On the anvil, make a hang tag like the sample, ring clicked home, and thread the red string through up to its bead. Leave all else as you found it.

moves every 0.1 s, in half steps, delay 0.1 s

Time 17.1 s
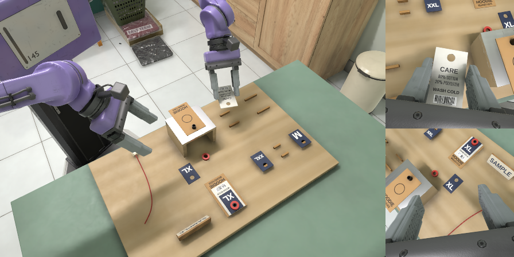C553 R466632345564576495493500400079e352584318 L509652389514577438402500479049e478574495

L416488443500468500500e420364366
L426492452500472500500e409386367
L433496457501474502500e429430400
L434502459499472503500e465474435
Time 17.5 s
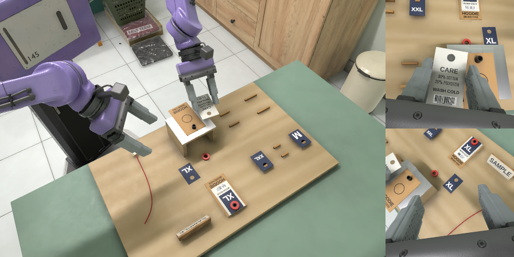C553 R466632344564576496493500400079e352584318 L495651379525577441407501462049e464554473

L439508458499472503500
L459512470498478501500
L480514484498486501500
L494510494
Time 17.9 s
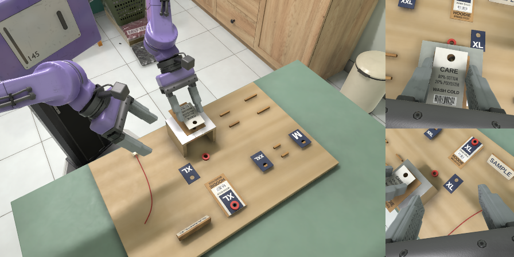C553 R466632345564576496493500400079e352584318 L487653374532577445414500450049e464555466

hold
hold
hold
hold
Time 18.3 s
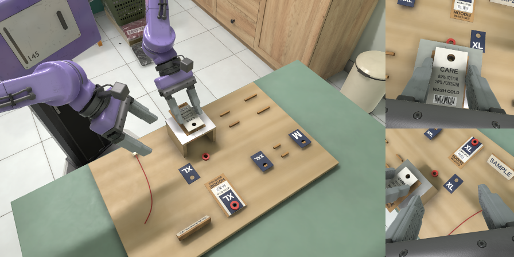C553 R466632345564576496493500400079e352584318 L487653373532577445414500449049e464555466

L498502501
L498504501
L498506501
L498506501
L500506500
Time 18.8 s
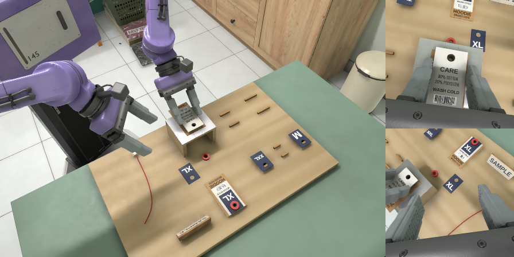C553 R466632345564576496493500400079e352584318 L487654374532577445414500449049e465556466

L500508500
L500510500
L500510500
hold
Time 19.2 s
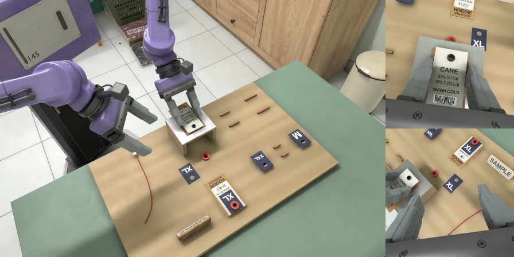C553 R466632345564576496493500400079e352584318 L487656373532577445414500449049e466557466

hold
hold
R509508500500494500500 L498500501500500500510
R518518499500486500500 L500500500500500500509
